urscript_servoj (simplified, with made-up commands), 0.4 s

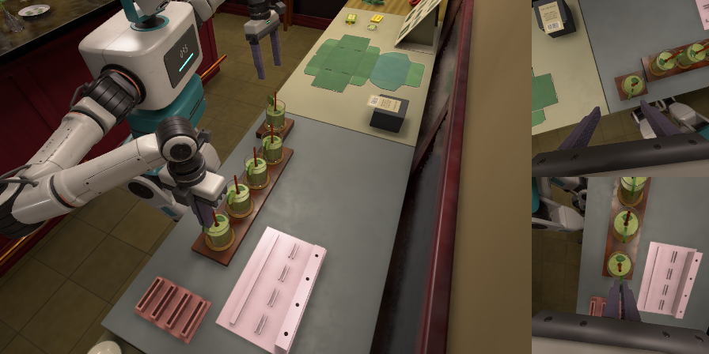R joints 129 89 -114 122 -82 103 -44, 328 -405 165, 1 -1 -100, 98 -21 1, 5. L joints 119 56 -92 130 108 -90 54, 353 187 223, 16 -6 -98, -35 -94 0, 92. Torso joints 321. Camera 563 -727 760, -16 62 -77, 97 22 -3
right: servoj([2.2534, 1.5554, -1.9818, 2.1355, -1.4263, 1.7906, -0.7697])
right: rq_move(245)
left: servoj([2.0736, 0.9695, -1.6103, 2.2627, 1.8895, -1.5730, 0.9503])
left: rq_move(73)
set_torso([0.321])

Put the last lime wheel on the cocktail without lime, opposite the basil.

right: servoj([2.2414, 1.5678, -1.9830, 2.1496, -1.4247, 1.7870, -0.7649])
right: rq_move(241)
